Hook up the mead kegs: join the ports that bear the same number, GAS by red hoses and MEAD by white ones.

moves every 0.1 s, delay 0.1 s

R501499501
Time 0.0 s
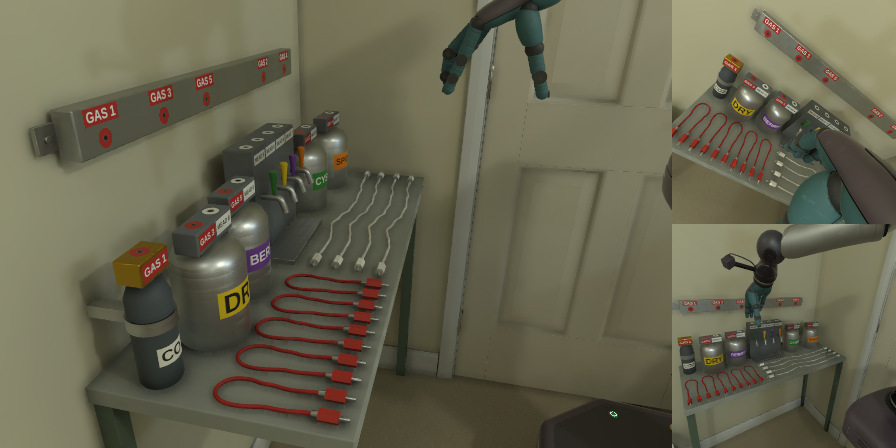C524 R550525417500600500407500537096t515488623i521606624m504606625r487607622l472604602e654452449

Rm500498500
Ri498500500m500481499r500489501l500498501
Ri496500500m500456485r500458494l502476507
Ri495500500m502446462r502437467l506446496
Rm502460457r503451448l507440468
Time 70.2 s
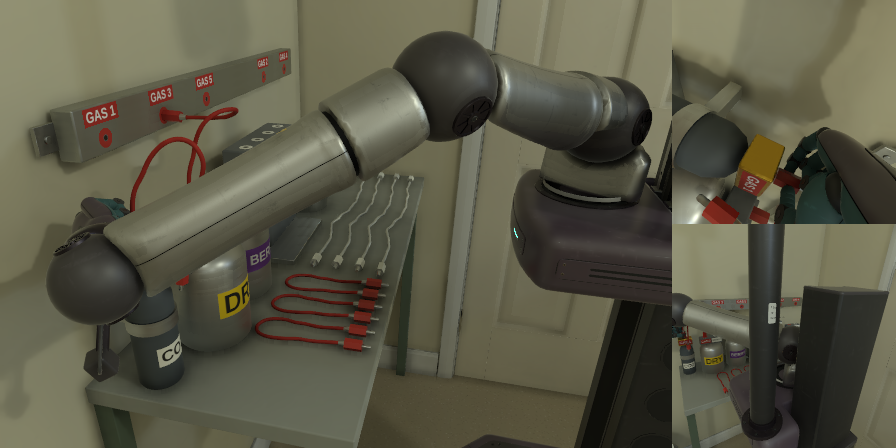C524 R436570400532527591406498534001t514538603i518562608m506546562r490544556l478542551e522518371

hold
hold
R503509500t506517490i505476486
R503506500t502506497i501491496
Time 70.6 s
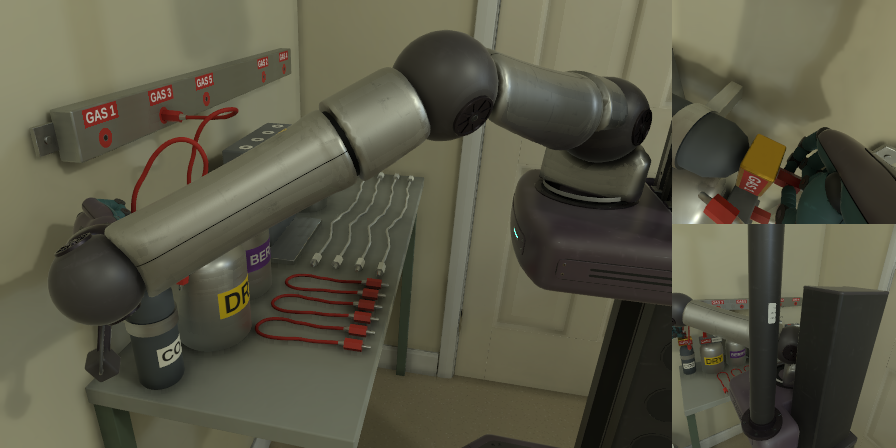C524 R436570400532527591406498534000t513538603i518562608m506546562r490544556l478542551e523518371

R502504500t500499500i500501500
R502502501t501497500i500502499
R501498501t501495501i500503499
R501495501t503492503m500499505r500498503l501498503
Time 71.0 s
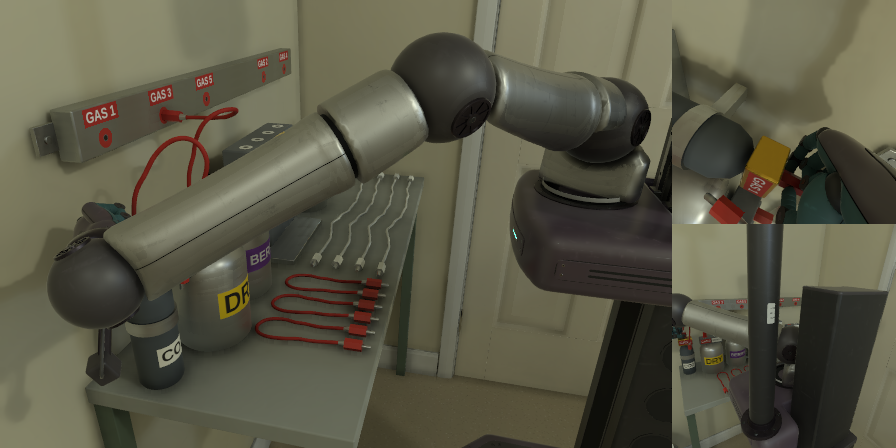C524 R436572400533527591406500534004t512536603i517564609m506546562r490544556l478542551e522518371

R501493501t504493502i500502499m500499506r500499503l501497504
R501493501t503496502i500500499m500500506r500498506l500499503
R502493501i500499500m500500506r500499503l500499502
R502494501m500499505l500500502
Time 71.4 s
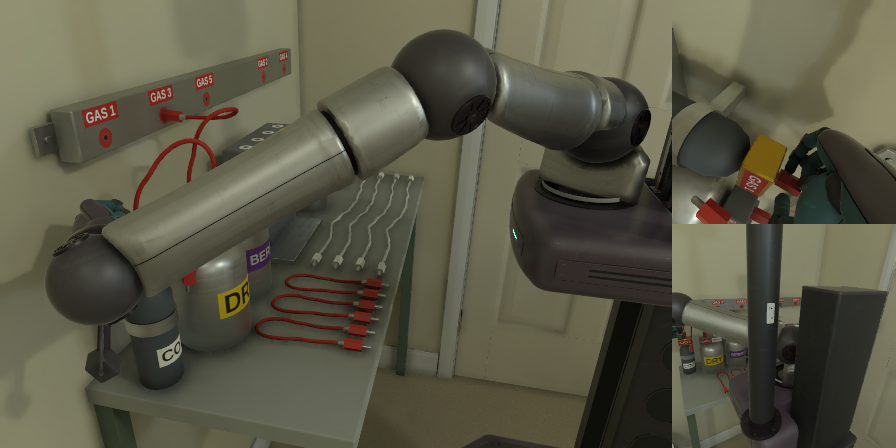C524 R436570400533526591406500534012t516528606i517566607m506545568r490542560l478540554e523517371

Rt501500500m500500503r500500502
Rm500500503l500500502
Rm499500503
Rm499499503r500500502l500500502
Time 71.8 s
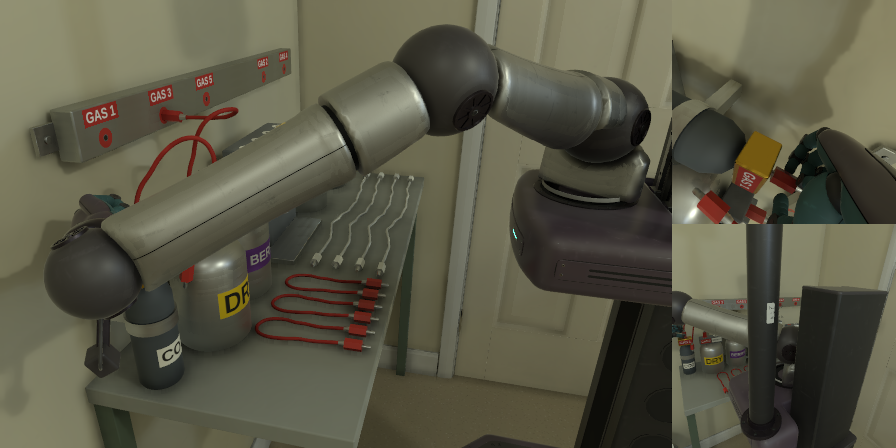C524 R436569400533526591406500534012t517528606i517566608m507544573r490541563l478540557e523516371

hold
Rr500500502
Rr500499501l501500501
R501498502r500499501
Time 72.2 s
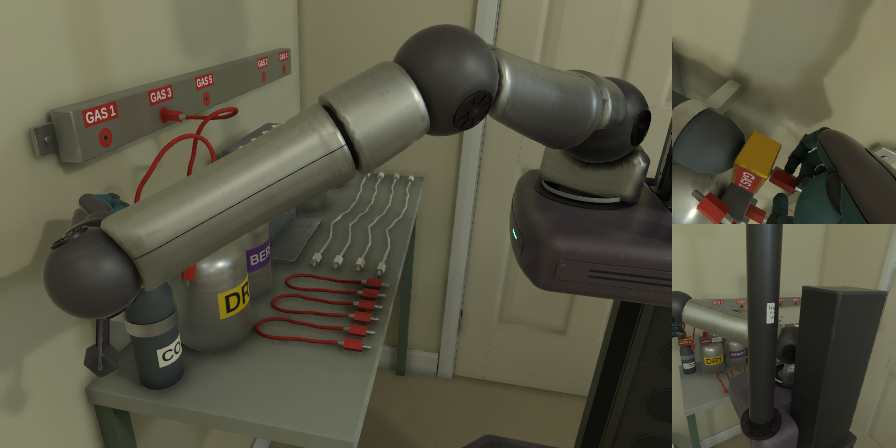C524 R436569400533526591406500534011t517528606i517566608m506543575r490541565l478540558e523516371

R501495502i500500499
R500491503499500501500m501500501l500499501
R500488503498500501500
R499487503m500500499
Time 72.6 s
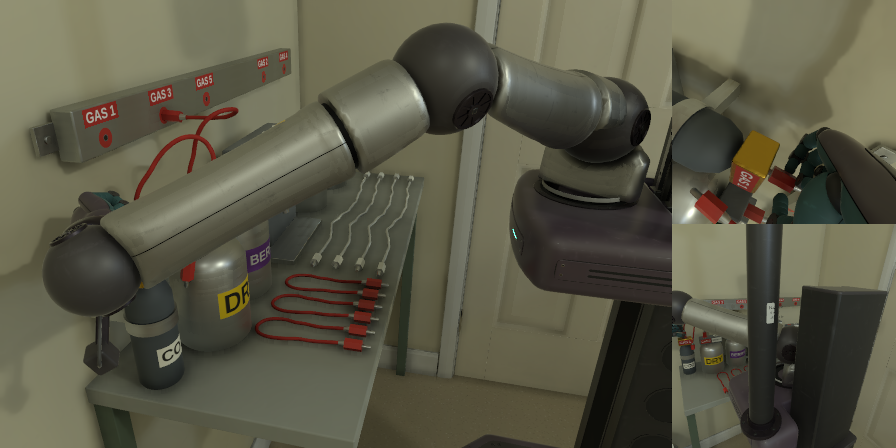C524 R436568400533526591406500534011t517528606i518566607m506543576r490540566l479539559e523516371

R500489503498500501500
R500492502498500501500
Ri500500501
R501496501
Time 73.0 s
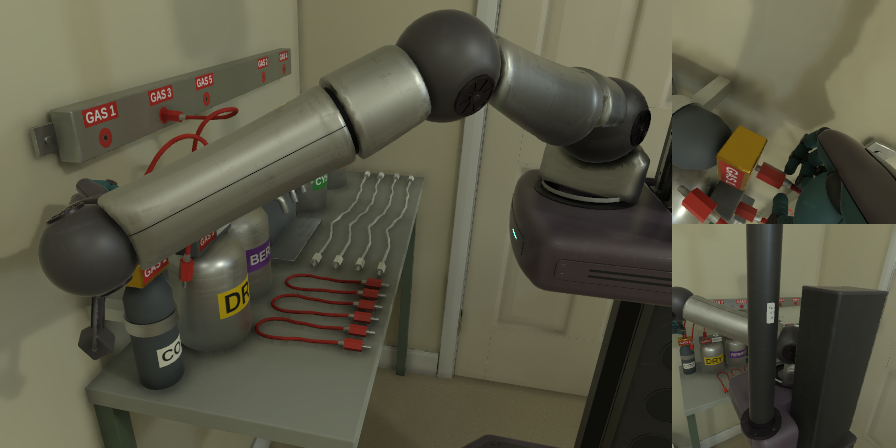C524 R436565401532528590406500534011t517528606i518566607m506543575r490540566l479539560e523513372

hold
hold
R501499501
hold
